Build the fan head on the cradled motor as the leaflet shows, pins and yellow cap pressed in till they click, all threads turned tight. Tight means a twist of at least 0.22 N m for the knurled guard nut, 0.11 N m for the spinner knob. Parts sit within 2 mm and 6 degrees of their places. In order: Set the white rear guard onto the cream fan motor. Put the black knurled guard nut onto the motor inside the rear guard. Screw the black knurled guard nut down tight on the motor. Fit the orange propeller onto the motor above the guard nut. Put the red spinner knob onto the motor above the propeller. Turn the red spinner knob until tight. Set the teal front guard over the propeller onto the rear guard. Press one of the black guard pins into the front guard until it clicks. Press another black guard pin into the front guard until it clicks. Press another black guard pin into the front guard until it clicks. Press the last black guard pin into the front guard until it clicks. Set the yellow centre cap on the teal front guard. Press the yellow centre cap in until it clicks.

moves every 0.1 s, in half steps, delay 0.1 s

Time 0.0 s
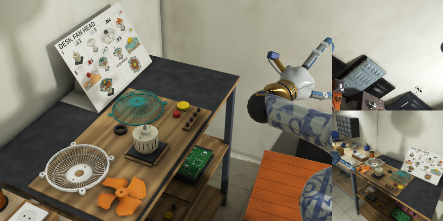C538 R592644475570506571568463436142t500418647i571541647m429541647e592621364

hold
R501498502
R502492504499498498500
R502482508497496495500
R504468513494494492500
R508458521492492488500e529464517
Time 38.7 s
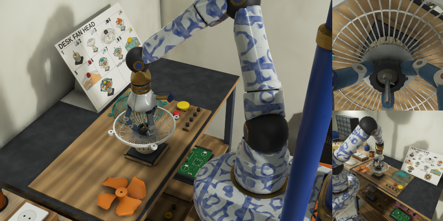C538 R475710500502600501439502421040t500472645i524514646m475515646e542605495

R498504501499610498500
R500504500499612498500
R500504500497610499500i469483482m530480482
R500504500497610499500e487490478
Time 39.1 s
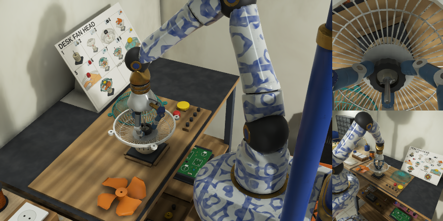C538 R475709500502600500400502491040t500472645i524514646m475515646e538600488

R499504503499610498500
R499504503499610498500
R501504502499610498500
R501504502497610499500e488492481
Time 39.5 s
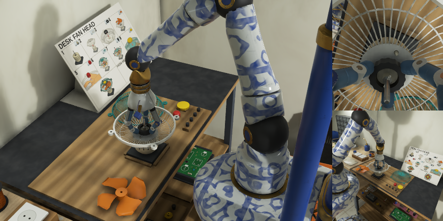C538 R474709500501600498425502566040t500472645i524513646m475515645e535598482

R501504502499610498500
R501504502500610500500
R501506502500612500500
R501506502499612498500e489496483
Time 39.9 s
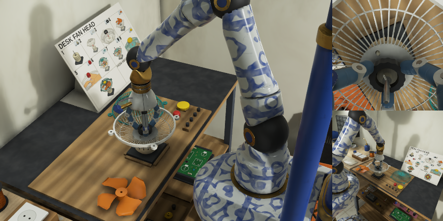C538 R474709500499600498497502600040t500472646i524513646m476514645e532596477

R501506502499612498500
R501506502500612500500t500525488i468484481
R501506502500612500500
R501506502499610498500
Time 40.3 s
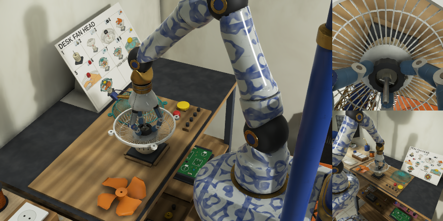C538 R474709500498600499571502570040t500471646i524513646m475514645e530594472

R501506502499608498500t500526488m531481481
R501506502500594500500e491500491
R501506502500576500500t500520491i475487487m525485487
R501506502500542500500t500507498i491495497m509494497
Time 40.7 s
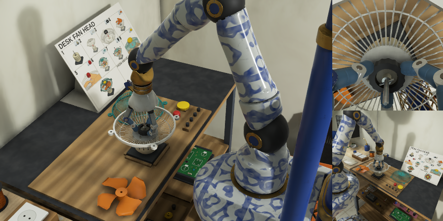C538 R474709500498600501600502501040t500472645i523514645m475514645e528594468

R499506503499506498500t500499500i501500500m500500501
R501504502502456499500t500499500i501500500m499500500
R501504502502416499500t500498500i502500500m500501500
R500504500502396499500t500498500i502500500m500501499
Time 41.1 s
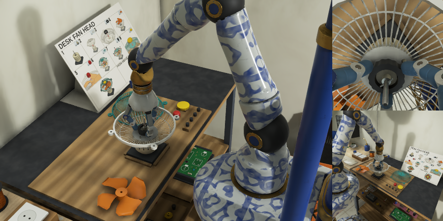C538 R475709500498600501600502494044t500470646i524515646m471514646e527594468

R500502500502390499500t500495500i507503501m497503500
R500502500502392499500t500493500i508504501m496504500
R500500500502394499500e514504520
R500498500502394499500t500498500
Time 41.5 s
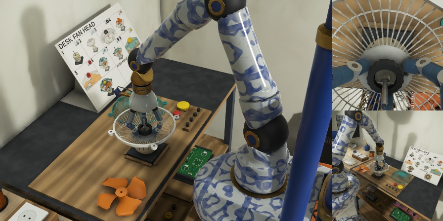C538 R475710501499600501576500565053t500464646i529517646m469517646e529594471

R500498500502394499500
R499498498501394502500
R499500498500394500500
R500500500502396499500e515506526
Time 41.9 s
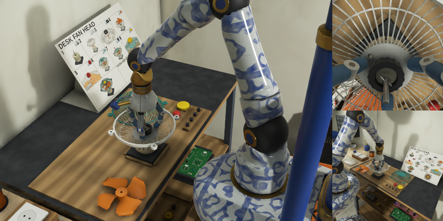C538 R474710500499600501507499600059t500462646i532519646m467518646e532595475

R500498500502396499500t500500501
R500498500501394502500
R500498500501394502500
R500500500502396499500
